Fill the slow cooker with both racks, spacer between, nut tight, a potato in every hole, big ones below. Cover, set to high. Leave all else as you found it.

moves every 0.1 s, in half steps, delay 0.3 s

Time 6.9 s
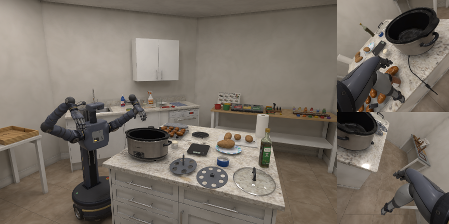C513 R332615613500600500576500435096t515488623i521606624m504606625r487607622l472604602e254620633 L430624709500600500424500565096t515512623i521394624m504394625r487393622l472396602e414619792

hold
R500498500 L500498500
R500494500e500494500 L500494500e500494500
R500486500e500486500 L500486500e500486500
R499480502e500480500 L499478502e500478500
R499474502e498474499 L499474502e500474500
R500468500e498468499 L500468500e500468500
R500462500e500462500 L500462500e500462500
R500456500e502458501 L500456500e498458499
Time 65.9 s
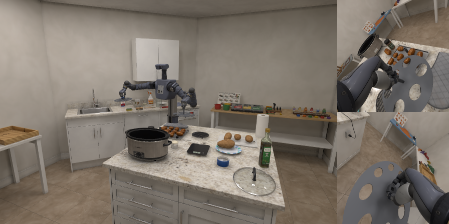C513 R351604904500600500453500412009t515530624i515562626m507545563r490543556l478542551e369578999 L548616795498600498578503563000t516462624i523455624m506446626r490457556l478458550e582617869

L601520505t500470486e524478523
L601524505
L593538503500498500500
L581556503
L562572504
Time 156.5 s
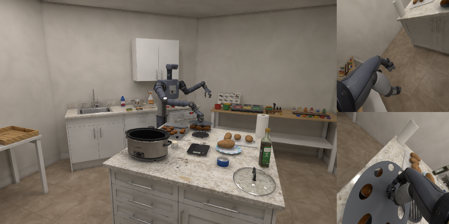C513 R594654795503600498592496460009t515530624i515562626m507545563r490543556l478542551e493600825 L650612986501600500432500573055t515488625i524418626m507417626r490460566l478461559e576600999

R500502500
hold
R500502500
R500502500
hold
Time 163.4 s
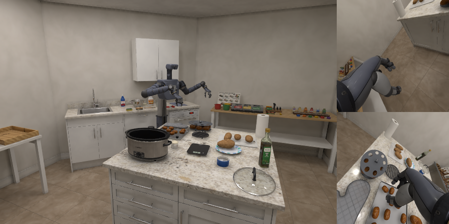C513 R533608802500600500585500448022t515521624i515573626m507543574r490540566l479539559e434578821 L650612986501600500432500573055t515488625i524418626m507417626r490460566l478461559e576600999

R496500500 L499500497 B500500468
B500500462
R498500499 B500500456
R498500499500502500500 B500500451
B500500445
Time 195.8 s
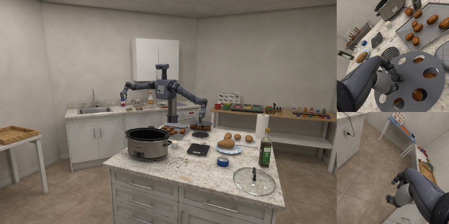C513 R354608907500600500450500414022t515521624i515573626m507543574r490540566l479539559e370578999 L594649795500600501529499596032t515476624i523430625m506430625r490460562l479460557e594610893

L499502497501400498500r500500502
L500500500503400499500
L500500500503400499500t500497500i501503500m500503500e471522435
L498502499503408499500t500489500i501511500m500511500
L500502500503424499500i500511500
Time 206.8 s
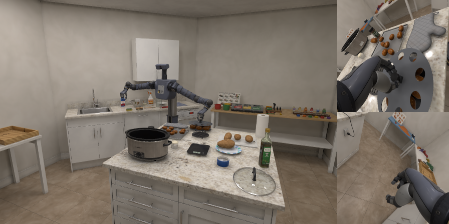C513 R354608907500600500450500414022t515521624i515573626m507543574r490540566l479539559e370578999 L594649795500600500596500528022t516472624i524435625m506436625r490458556l478458551e595603875

L499498502503514499500t500502500i500498500m500498500r500501500
L501498503501454498500t499503500i500497500m500497500
L501500505501420498500t499503500i500497500m500496500
L501500505501406498500t500503500m500497500e515542590
L501500503500400500500t500502500m500498500r500501502l500501502
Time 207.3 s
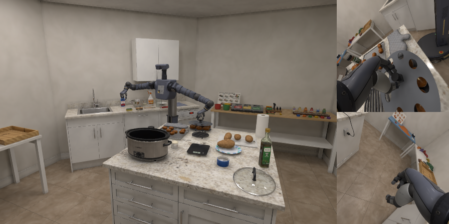C513 R354608906500600501450500414022t515521624i515573626m507543574r490540566l479539559e370578999 L594649794500600500598500482026t516475625i524433625m506434625r490458556l478458551e593594858

L500500500500398500500r500501504l500501503
L500500500500398500500t499500500m500499500l501502506
L499500502500400500500r500501506l501501503e486540580
L499502502500400500500e475548564
L498500499499400497500t500499500r500500504l500500502
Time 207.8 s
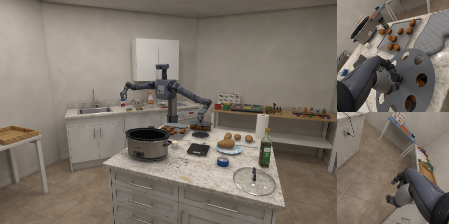C513 R354608907500600500450500414022t515521624i515573626m507543574r490540566l479539559e370578999 L594649795500600501575499566032t516477625i524430625m506430625r490459559l478459553e596605881

L498500499499400497500r500500502e470540529
L498502499500400500500r500500502
L498502499500400500500l500500502
L498502499501400498500r500500501
L498502499501398498500
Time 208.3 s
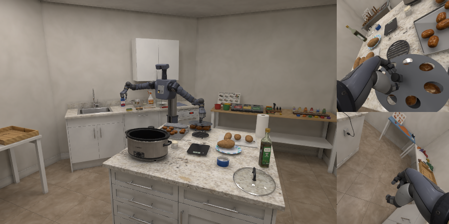C513 R354608907500600500450500414022t515521624i515573626m507543574r490540566l479539559e370578999 L594649795500600501491499600032t515477625i524430625m506430625r490460565l478460557e590616896

L498500499503400499500t500495500i500504500m500504500l501501501e470524432
L500500500503410499500t500488500i500512500m500512500
L500502500504424498500t500493500i500507500m500506500
L500502500503454499500t501495498i499500499m500500499r500500499
Lt502489496i498499498m499501497r500500497l500500498
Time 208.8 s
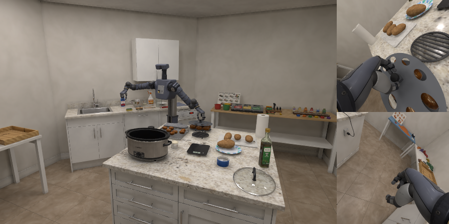C513 R354608907500600500450500414022t515521624i515573626m507543574r490540566l479539559e370578999 L594649795499600500415500552028t515475625i524432625m506432625r490460566l478461559e580626886

L502500501503498499500t503484495i498502498m499505497l501500497
Lt503485496i499504499r500500497
L502498501502506501500i500506499m500506498r500500497l501499497
L502498501502532501500t502485496r500500497e520490525
L502500501500562500500m500506498r500500497l500500498
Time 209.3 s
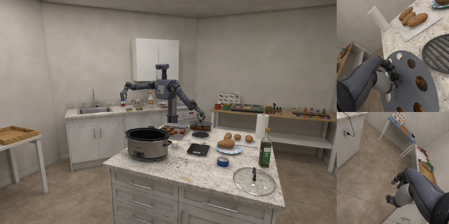C513 R354608907500600500450500414022t515521624i515573626m507543574r490540566l479539559e370578999 L594649795500600500404500527023t514472624i523434624m506434624r490460563l479461557e576628878

L502498501500584500500r500500497l500500498
L502498501500596500500t500485496l500500498e542466568
L502500501500600500500
L502500501499602502500t499486496r500499498l500499498
L503498499499602502500
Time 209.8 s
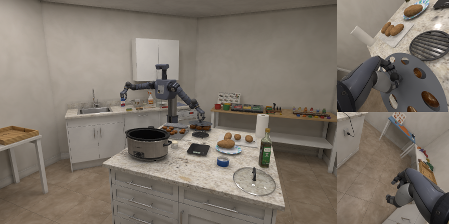C513 R354608907500600500450500414022t515521624i515573626m507543574r490540566l479539559e370578999 L594649795500600501428499569021t516471624i524435625m506434624r490460559l479460554e581626887

L503498499499602502500
L503498499499602502500r500499499l500499499e531456483
L503498499499602502500
L503498499499602502500
L501498498499602502500t498486496r499498499
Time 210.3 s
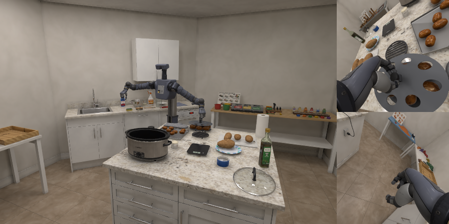C513 R354608907500600500450500414022t515521624i515573626m507543574r490540566l479539559e370578999 L594649795501600502514498599021t516471624i524435625m506434624r490459557l478459551e593612897

L501498498501602503500
L501498498501602503500
L501498498501602503500
L499498497500602500500t499490498i499504499m500505499
L499498497500592500500t500497499i500501499m500502499
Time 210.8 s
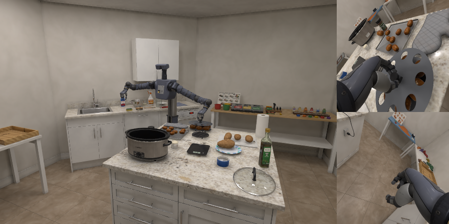C513 R354608907500600500450500414022t515521624i515573626m507543574r490540566l479539559e370578999 L594649795501600501588499547021t515471624i524435625m506434625r490457556l478458551e597603881

L500498500502572501500t500501500i500499500m500499500
L500498500502516501500t500502500i500498500m500498500
L500498500500456500500t500503500i500497500m500496500
L501498503500420500500m500497500e519534576
L501498503500404500500i500498500m500499500
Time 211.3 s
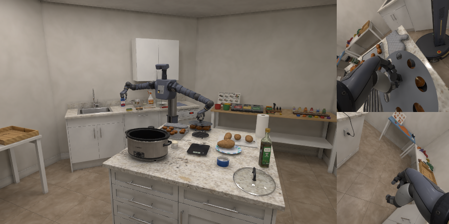C513 R354608906500600500450500414022t515521624i515573626m507543574r490540566l479539559e370578999 L594649795501600501596500472024t516472624i524433625m506433625r490457556l478458551e593593858

L499498502500400500500m500501500
L500500500498400499500t500501500m500501500r500502502l500501502
L498500499498400499500t500502500r500501504l500501503e487552587
L498500499498398499500m500499500r501503505l501503504
L498500499500398500500r500501506l501501505e479540564
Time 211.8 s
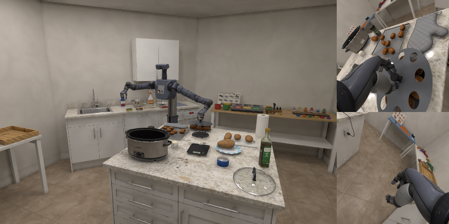C513 R354608907500600500450500414022t515521624i515573626m507543574r490540566l479539559e370578999 L594649795500600501587499550029t515475624i524430625m506431625r490457556l478458551e596602876

L499500502500400500500
L500500500498400499500r500500504l500500503e473538531
L498500499498400499500
L498502499500400500500r500500502l500500502
L498502499501400498500
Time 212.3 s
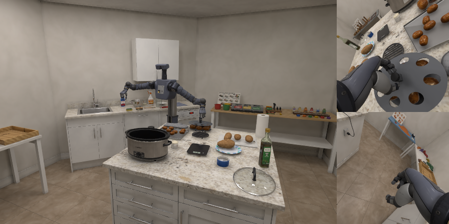C513 R354608907500600500450500414022t515521624i515573626m507543574r490540566l479539559e370578999 L594649795500600501510499599031t515476624i524430625m506430625r490460563l479460557e592613895

L499502497501398498500r500500501
L499500497501400498500t500496500i500503500m500503500e470524432
L500500500503410499500t500488500i500510500m500511500
L500500500503424499500i500510500
L500502500503454499500t500499499i499498500m500498500
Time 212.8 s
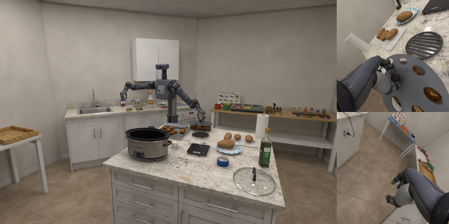C513 R354608907500600500450500414022t515521624i515573626m507543574r490540566l479539559e370578999 L594649795500600500425500566031t515476624i524430625m506430625r490460566l478461559e582625890

Lt503493497i499498499m500498498r500499499l501500499
Lt504487495i498501498m500501497r500500497l501500497
Lt503485496i499504499m500504498
L503500499502504501500t503485496i499506499m500505499r500500497
L504500498502532501500r500500497l500500498e520490525
